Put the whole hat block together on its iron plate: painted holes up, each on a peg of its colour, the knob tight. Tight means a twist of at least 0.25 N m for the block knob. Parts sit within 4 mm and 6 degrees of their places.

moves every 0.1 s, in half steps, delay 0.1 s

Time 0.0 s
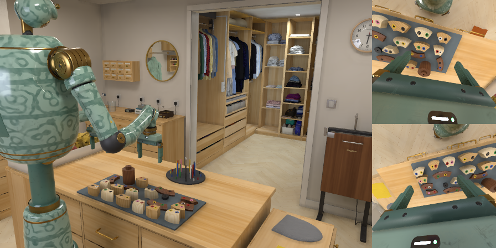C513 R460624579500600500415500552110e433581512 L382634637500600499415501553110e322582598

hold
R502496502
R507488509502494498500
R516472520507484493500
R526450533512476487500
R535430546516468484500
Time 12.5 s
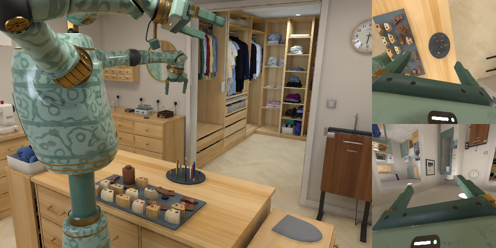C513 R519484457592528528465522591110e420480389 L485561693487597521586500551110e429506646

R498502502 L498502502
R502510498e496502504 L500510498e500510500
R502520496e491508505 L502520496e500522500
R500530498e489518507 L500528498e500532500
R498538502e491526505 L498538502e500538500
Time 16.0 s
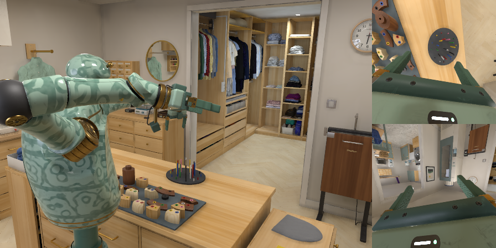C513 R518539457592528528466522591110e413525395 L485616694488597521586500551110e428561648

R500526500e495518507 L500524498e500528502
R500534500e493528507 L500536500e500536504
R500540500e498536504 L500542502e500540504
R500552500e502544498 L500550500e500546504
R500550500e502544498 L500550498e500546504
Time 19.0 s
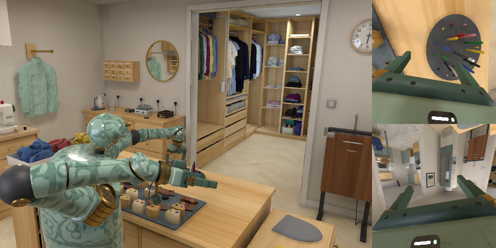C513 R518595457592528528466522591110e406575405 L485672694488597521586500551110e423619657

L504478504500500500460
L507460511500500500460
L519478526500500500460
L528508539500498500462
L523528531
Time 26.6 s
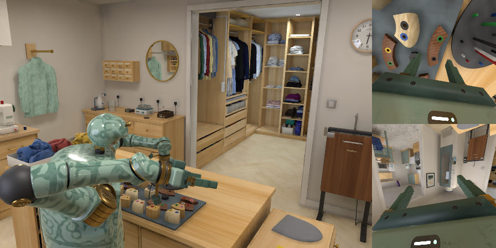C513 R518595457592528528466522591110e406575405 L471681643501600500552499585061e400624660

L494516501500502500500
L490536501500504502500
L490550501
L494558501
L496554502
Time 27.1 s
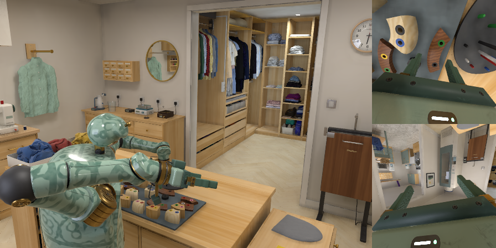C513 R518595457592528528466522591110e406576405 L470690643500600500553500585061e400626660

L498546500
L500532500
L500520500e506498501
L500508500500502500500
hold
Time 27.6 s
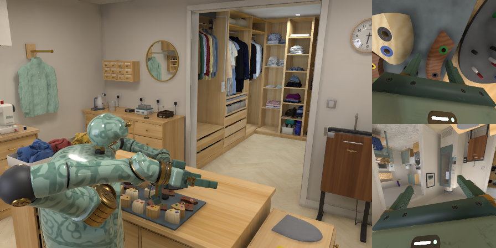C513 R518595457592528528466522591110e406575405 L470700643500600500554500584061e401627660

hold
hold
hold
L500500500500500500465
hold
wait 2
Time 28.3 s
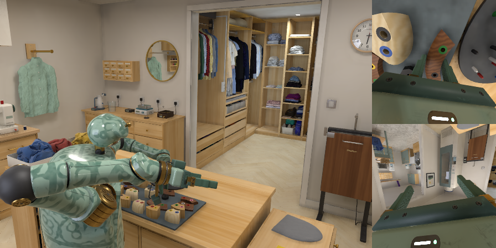C513 R518595457592528528466522591110e406576406 L470700643500600500554500584037e401627660

hold
hold
L497472508
L494444521
L484428553
L477424580
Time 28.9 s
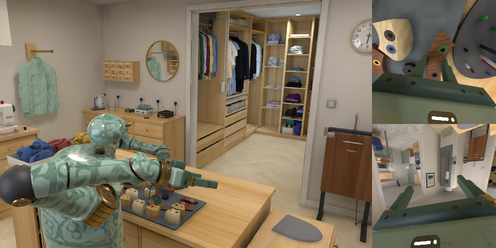C513 R519595457592528528466522591110e406576406 L469692647500600500554500584037e399626660

L476430590
L479440582
L483454564
L489468545
L493484525
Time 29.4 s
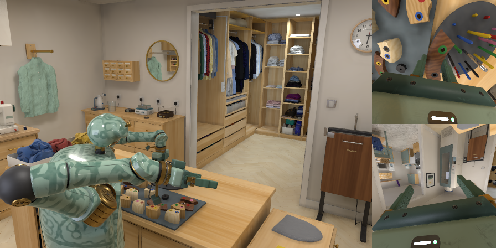C513 R518595457592528528466522591110e406576405 L464676667500600499554500584037e391622659

hold
hold
hold
L500518500
L500536500
L502552500
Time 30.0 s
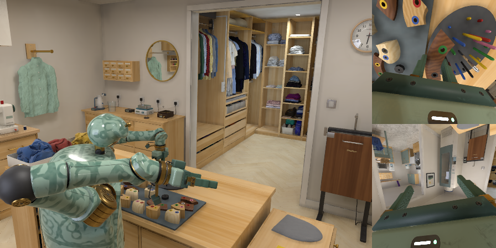C513 R518595457592528528466522591110e406576406 L463676669500600500554500584037e391622659

L500560500
L500556500
L500548500
L500534498
L498522500
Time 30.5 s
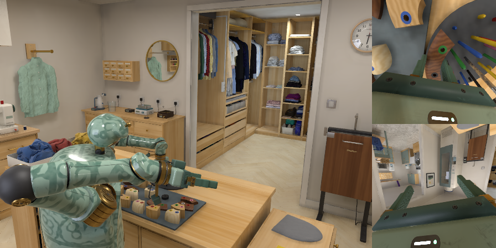C513 R518595457592528528466522591110e406575406 L463691670500600500554500584037e392624659

L498510500
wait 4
L500498500
hold
hold
hold
L502502498500502500500
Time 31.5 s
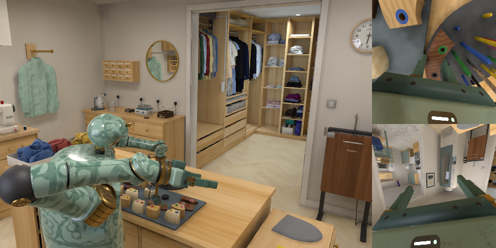C513 R518595457592528528466522591110e406576406 L463694669500600500554500584037e392624660

L502506500
L500508500
L498508500
L498506500
L500506500
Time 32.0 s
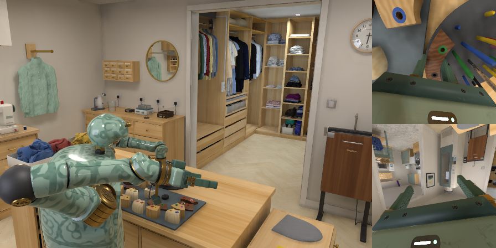C513 R518595457592528528466522591110e406576406 L463696669500600500555500584037e393624660

L500508500
L498508498
L498508498
L498506498
hold
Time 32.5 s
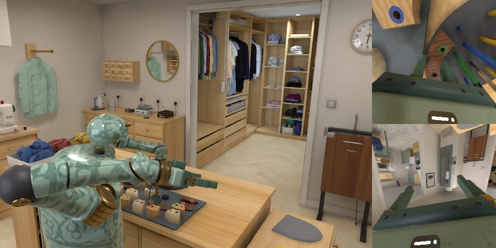C513 R518595457592528528466522591110e406576406 L463698669500600500555500584037e393625660

hold
hold
L498500498500500502510
L498498498500500502509
hold
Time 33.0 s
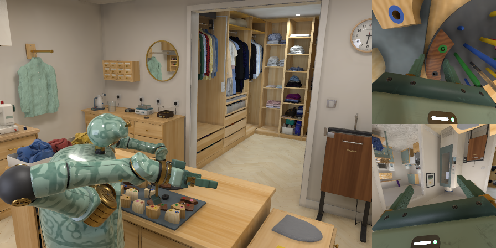C513 R518595457592528528466522591110e406576406 L463699669500600500555500584047e393625660

hold
hold
L500500500
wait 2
L500480500
L500448500
L500412500
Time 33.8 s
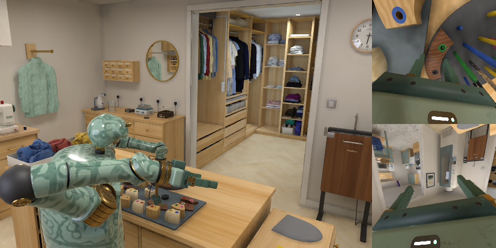C513 R519595457592528528466522591110e406576406 L463696669499600500555501584046e393625660

L498384500
L505394489500516500500
L516436470500542500500
L523472456500562502511
L526490453500570502500
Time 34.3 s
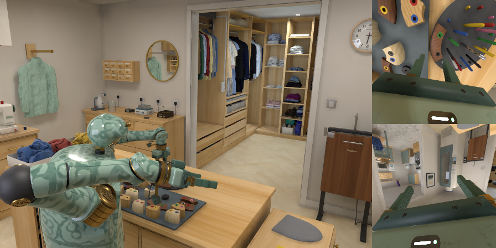C513 R518595457592528528466522591110e406576405 L465673665500600500571500571046e392622659

L526498451500574500500
L524502450500574500500e528498503
L524506452500572502500e528498501
L526506451500572500500e530500501
L526508451498574500500
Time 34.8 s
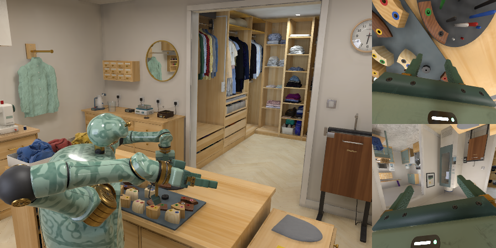C513 R518595457592528528466522591110e406575405 L472673651499600500600501509057e399622660

L526506453498572500500
L524508452500572500500
L524508450500572500500
L526508451500572500500
L526510453500572500500
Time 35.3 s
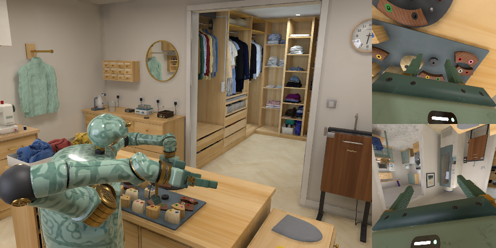C513 R518595457592528528466522591110e406575406 L479675638499600500582501442057e409623660

L526510453500574500500
L526510451500574500500
L526510451500572500500
L526512453498572500500
L526512453498572500500
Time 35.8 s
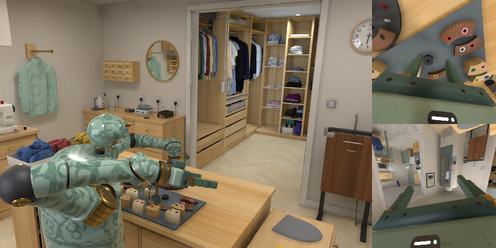C513 R518595457592528528466522591110e406575406 L486678625499600501525501403057e420624658

L524512450500572500500e542494487
L524512450500572500500
L526510451500574500500
L523512456500568500500
L522510462498558500500
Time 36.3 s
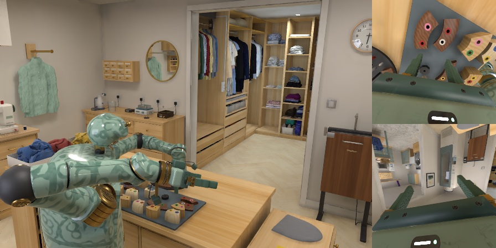C513 R518595457592528528466522591110e406575405 L493682611499600501457500410057e433623653

L518508468498548500500
L511504475500536500500
L506502487500520500500
L503502494500508500500
hold
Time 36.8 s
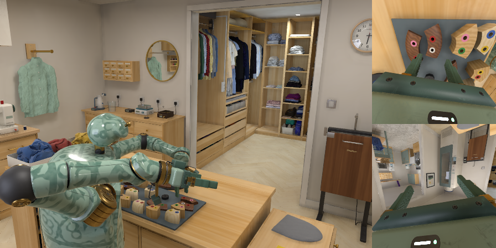C513 R519595457592528528466522591110e406575405 L496684605499600500429499429057e440623650

hold
hold
hold
L502522500500500498500
L504546498498502498500
L502558498498502498500
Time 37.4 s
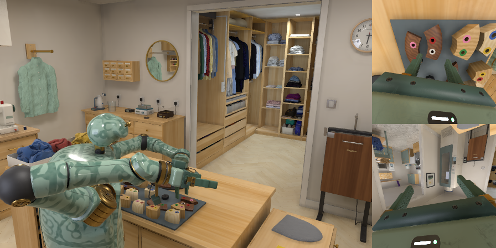C513 R518595457592528528466522591110e406575405 L497687604500600500429500430057e440624649

L500560500
L500546500
L500530500
L500514500
hold
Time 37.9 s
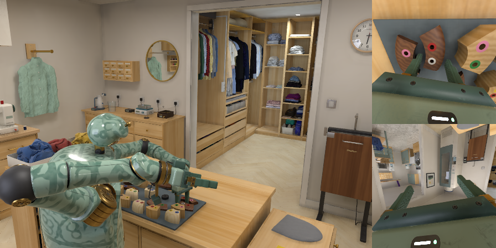C513 R519595457592528528466522591110e406575405 L497700604500600500428500430057e441631649

hold
L498498500500500500474
hold
hold
hold
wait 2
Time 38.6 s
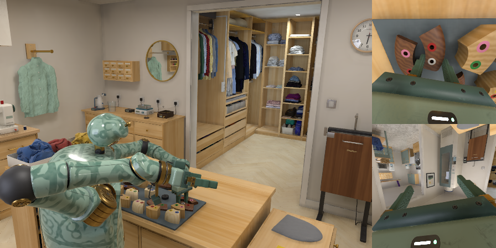C513 R519595457592528528466522591110e406575405 L497700604500600500428500430042e441631649

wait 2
L500470500
L499442506500496500500
L492432535500482500500
L484436569500466500500
L479450594500452500500
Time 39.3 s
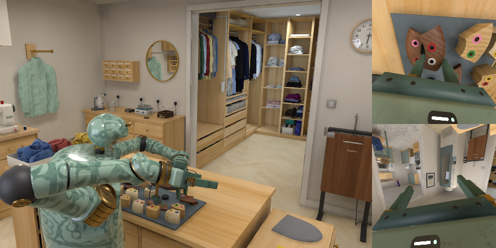C513 R519595457592528528466522591110e406575405 L496688610501600500435500424042e438626651

L478462608500446500500
L477470612500444500500
L477474614500442500500
L477476614500442500500
L477478612502444502500
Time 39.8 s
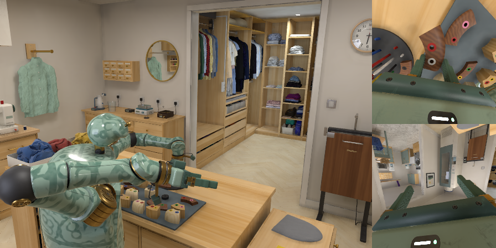C513 R518595457592528528465522591110e406575405 L490679640501600499482499402042e421622658

L481482600502450500500
L482486587502456500500
L487490565502466500500
L491492543500478500500
L495496524500490500500
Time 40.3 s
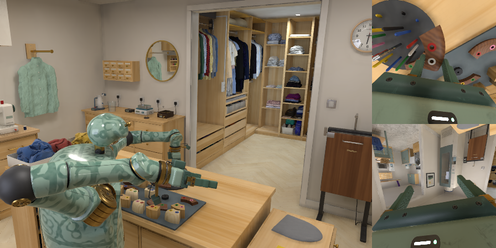C513 R518595457592528528466522591110e406575405 L486675663501600500523500403042e413621659

hold
L500500500502500500500
hold
L500502500
L502516500500498500500
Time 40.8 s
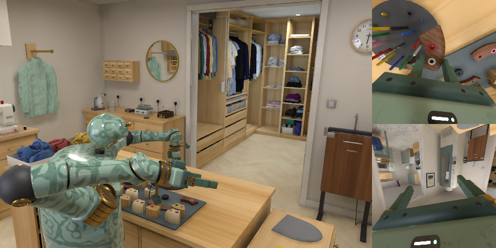C513 R519595457592528528466522591110e406575405 L486675665500600500526500403042e413621659

L502534498
L502552498500498500500
L502560500
L500556500
L500546500
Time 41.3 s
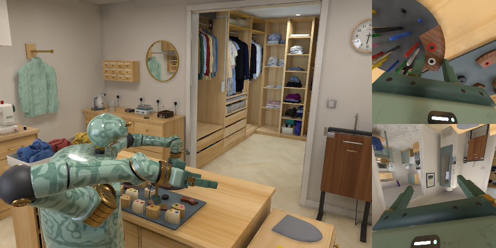C513 R519595457592528528466522591110e406575405 L486687665500600500527500404042e414624659

L500532500
L500522500
L498510500
hold
hold
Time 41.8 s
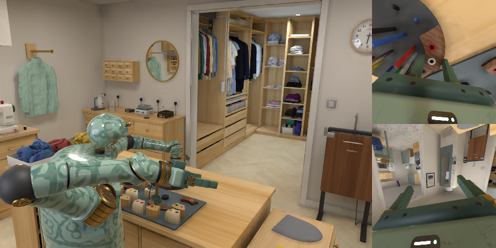C513 R519595457592528528466522591110e406575405 L486694665500600500527500404042e414627659

hold
L500500500
L498504500
L498504500500502500500
L498504500
L500504500
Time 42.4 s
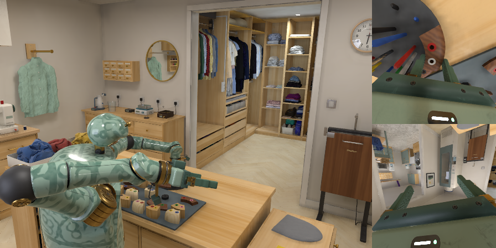C513 R518595457592528528466522591110e406575405 L486695665500600500526500404042e414627659

L500504498
L498504500
L498504500
L498502502
L498502502
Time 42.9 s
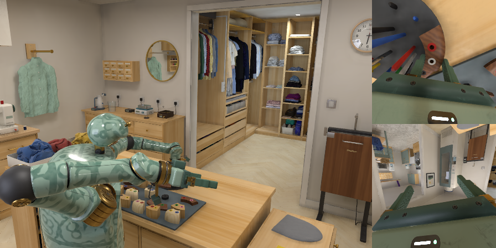C513 R518595457592528528466522591110e406575405 L486696665500600500526500404042e414628659

L498504500
L500504498
L502504498
L502504500
L502506500500500498500
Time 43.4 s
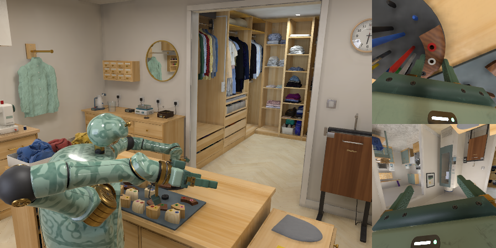C513 R518595457592528528466522591110e406575405 L486697665500600500527500404042e414628659

L500508498
L500506498
hold
hold
L500500498500500500510
L500500498500500500508
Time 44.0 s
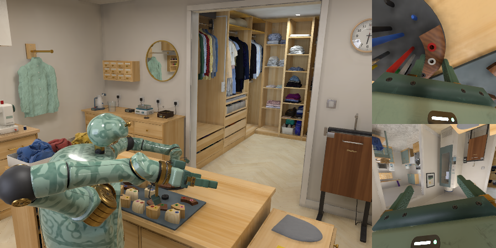C513 R518595457592528528466522591110e406575405 L486699665501600500527500404042e414628659

hold
hold
hold
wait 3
L500492500
L498464500
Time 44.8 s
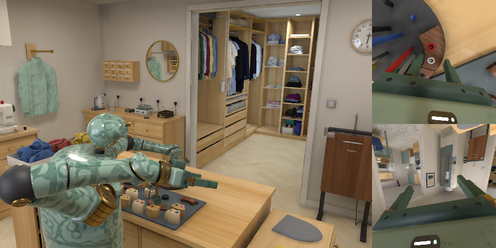C513 R519595457592528528466522591110e406575405 L486699664501600500527500404050e414629659

L498430500
L500396498e494462503
L494382497500504500507
L455410491500518500500
L411456482500532502500
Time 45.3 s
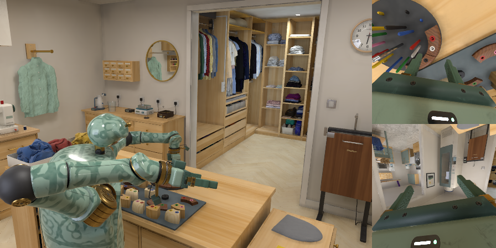C513 R519595457592528528466522591110e406575405 L484675664502600501523500403057e412622659

L386490479498542502500
L376510478498546502500
L376520478500548502500
L374524476500548504500
L376526476500548504500e382504458
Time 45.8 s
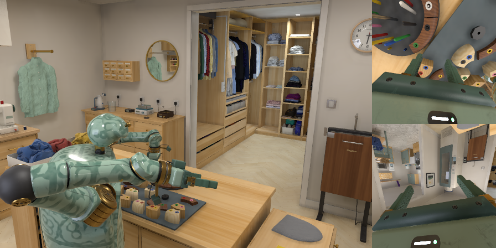C513 R519595457592528528465522591110e406575405 L453675659501600501483501401057e383622658

L376528478498546502500e385506447
L390526479498542502500e398500442
L406524481500536502500e418492444
L427520486500528502500e441490453
L449514490498520502500e460492465
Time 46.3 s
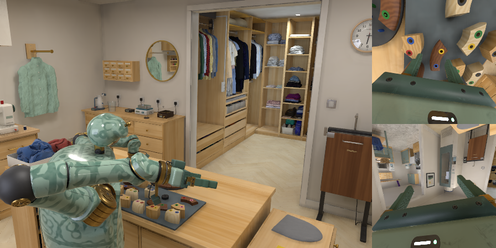C513 R518595457592528528466523591110e406575405 L424682654501600500447501415057e353622644

L472506495e480498482
hold
hold
hold
L506524505502504500500
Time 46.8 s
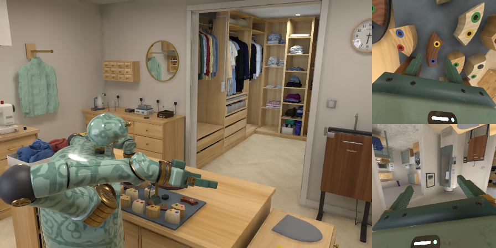C513 R518595457592528528466522591110e406575405 L419683653500600500442500418057e348621639

L509546507502506500500
L507558505
L504560502e511516509
L500548500e506516505
L500530500e502510502
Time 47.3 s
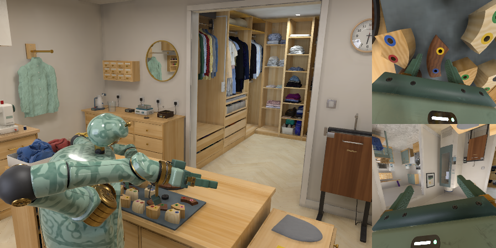C513 R518595457592528528466522591110e406575405 L420697654499600500440500420057e351623642

L500514500
hold
hold
hold
L500498500500500500471
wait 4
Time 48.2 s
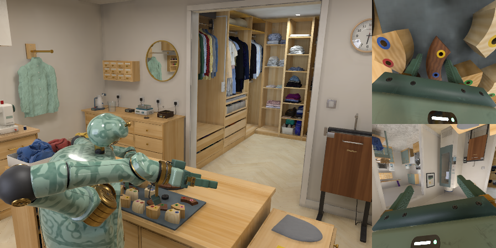C513 R518595457592528528466522591110e406575405 L420699654500600500440500420057e351624642

hold
hold
hold
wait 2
L500472500
L500440502500498500500
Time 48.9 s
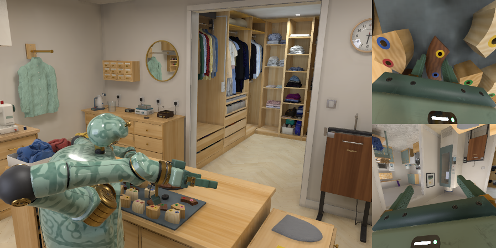C513 R518595457592528528466522591110e406575405 L420699654500600500440500420039e351624642

L503412508500488500500e491486493
L510394517500474500500e504488502
L521394531500454502500e522490519
L527408543498436502500e535492528
L533432550498426500500e543496531
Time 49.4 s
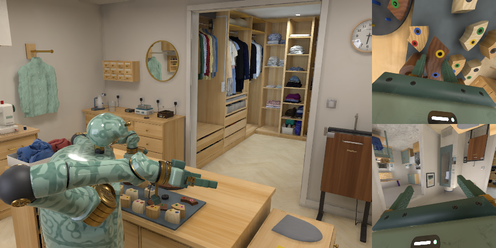C513 R518595457592528528466522591110e406575405 L423674659500600500463500407039e352621643

L534456552500424500500e545500531
L534474554502422500500e545502529
L534486552502422500500e547500528
L534494552500424500500e545506525
L534502552500424500500
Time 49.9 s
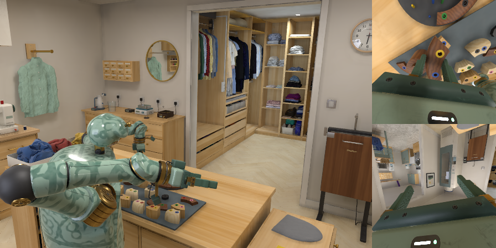C513 R518595457592528528466522591110e406575406 L433665673499600499534499406039e364621650

L534508552502424500500
L532514552502424500500
L534518552502424500500
L535522550502426500500
L531526546502432500500
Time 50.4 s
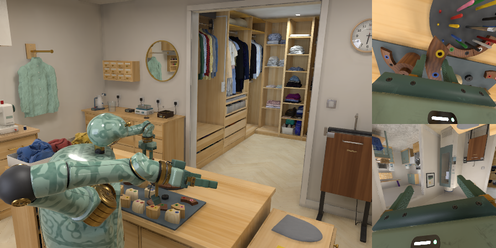C513 R518595457592528528466522591110e406575405 L443668687499600498588500453039e376621656

L526526541502440500500
L518524532502454498500
L512522521502470498500
L507512511502484500500
hold
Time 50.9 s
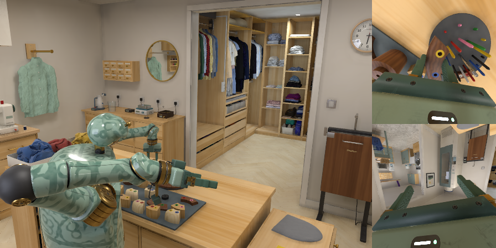C513 R518595457592528528466522591110e406575405 L448675696500600499600500495039e386621659

L498500500500500500500
hold
L498504500
L500526500
L500550500
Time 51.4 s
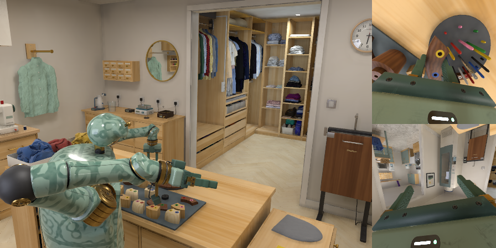C513 R518595457592528528466522591110e406575405 L448676696500600499600500496039e386621659

L500566500
L500570500
L500556500
L500534500
L498516500502500498500
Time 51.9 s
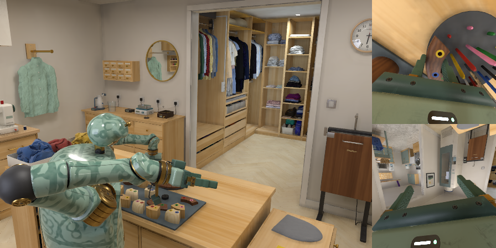C513 R519595457592528528466522591110e406575405 L448693696499600499600501496039e388623659

hold
hold
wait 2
L502500500
L502504500
hold
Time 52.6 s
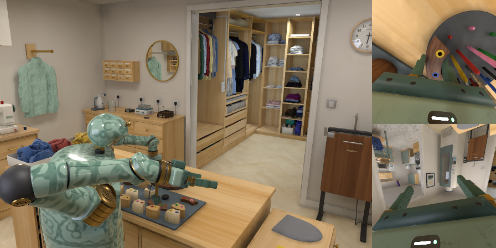C513 R518595457592528528466522591110e406575405 L448694696500600500600500496039e388623659

L500504500498498500500
L500504500
L500504498500500500500
L502504498
L502502498
